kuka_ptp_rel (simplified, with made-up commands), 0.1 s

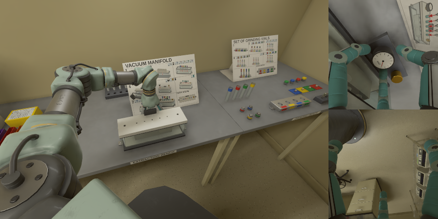R joints 163 66 -128 102 -123 153 -130, 333 -430 442, 0 0 -100, 14 -99 0, 142, tips 0 -84 145, 73 42 146, -72 42 146. L joints 82 59 -97 83 -119 90 52, 512 430 48, 0 0 -100, 59 81 0, 54, tips 0 35 146, 30 -17 147, -30 -17 147. Torso joints 417. Base. Head 35 42. Camera 93 48 608, 60 43 -68, 58 -82 0

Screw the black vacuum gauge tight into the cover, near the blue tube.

L: GRIP(53.0)
L: SET_thumb({thumb_x 0.0, thumb_y -1.2, thumb_z 0.5})
L: SET_index({index_x -1.7, index_y 0.8, index_z 0.3})
L: SET_middle({middle_x 1.6, middle_y 1.4, middle_z -0.1})
